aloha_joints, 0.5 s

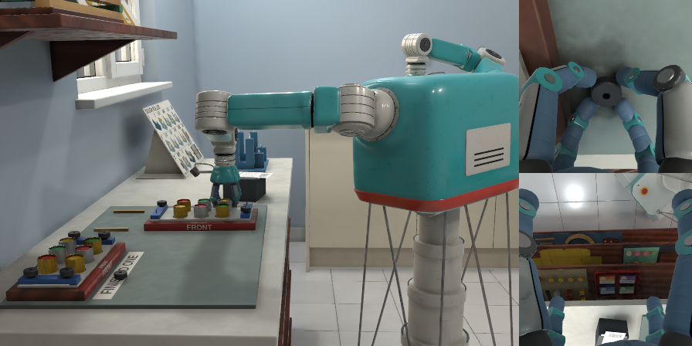R joints 81 81 -42 138 120 -101 -10, 281 -266 258, 0 0 -100, 0 100 0, 126, tips 0 -73 123, 72 0 123, 0 72 123, -72 0 123. L joints 77 59 -85 89 -89 72 48, 510 297 22, 0 0 -100, 100 4 0, 28, tips 0 22 122, 20 0 122, 0 -20 122, -21 0 122. Torso joints 397. Base. Camera -836 1260 457, 76 -62 -20, -63 -77 -2
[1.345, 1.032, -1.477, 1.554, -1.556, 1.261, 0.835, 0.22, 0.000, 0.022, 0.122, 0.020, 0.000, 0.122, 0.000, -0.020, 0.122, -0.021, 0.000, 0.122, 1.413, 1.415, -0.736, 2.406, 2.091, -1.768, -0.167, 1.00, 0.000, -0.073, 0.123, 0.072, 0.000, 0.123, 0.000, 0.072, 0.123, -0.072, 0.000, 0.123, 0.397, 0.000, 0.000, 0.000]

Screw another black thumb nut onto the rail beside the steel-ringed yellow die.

[1.344, 1.031, -1.477, 1.551, -1.557, 1.260, 0.833, 0.06, 0.000, 0.010, 0.117, 0.003, 0.000, 0.115, 0.000, -0.003, 0.114, -0.004, 0.000, 0.115, 1.413, 1.415, -0.735, 2.407, 2.091, -1.768, -0.167, 1.00, 0.000, -0.073, 0.123, 0.072, 0.000, 0.123, 0.000, 0.072, 0.123, -0.072, 0.000, 0.123, 0.397, 0.000, 0.000, 0.000]
